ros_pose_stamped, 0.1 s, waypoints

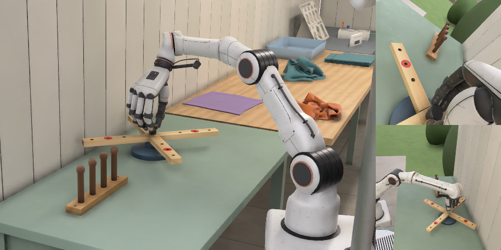R 588 -326 906, 1 0 -100, 43 90 1, 28, tips 21 39 176, 30 89 178, 6 87 178, -18 86 172, -39 87 155. Camera 226 1677 1548, 11 -95 -30, -99 -13 4
pose: {position: {x: 0.5879, y: -0.3262, z: 0.9057}, orientation: {x: 0.218, y: 0.976, z: 0.002, w: 0.003}}
gripper: {position: 0.0280}
thumb: {thumb_x: 0.0215, thumb_y: 0.0388, thumb_z: 0.1765}
index: {index_x: 0.0298, index_y: 0.0890, index_z: 0.1782}
middle: {middle_x: 0.0057, middle_y: 0.0872, middle_z: 0.1782}
ring: {ring_x: -0.0179, ring_y: 0.0857, ring_z: 0.1724}
little: {little_x: -0.0392, little_y: 0.0870, little_z: 0.1549}

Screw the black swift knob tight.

pose: {position: {x: 0.5877, y: -0.3267, z: 0.9057}, orientation: {x: 0.223, y: 0.975, z: 0.003, w: 0.005}}
gripper: {position: 0.0106}
thumb: {thumb_x: 0.0225, thumb_y: 0.0582, thumb_z: 0.1716}
index: {index_x: 0.0291, index_y: 0.0773, index_z: 0.1751}
middle: {middle_x: 0.0057, middle_y: 0.0843, middle_z: 0.1770}
ring: {ring_x: -0.0178, ring_y: 0.0815, ring_z: 0.1723}
little: {little_x: -0.0391, little_y: 0.0850, little_z: 0.1549}
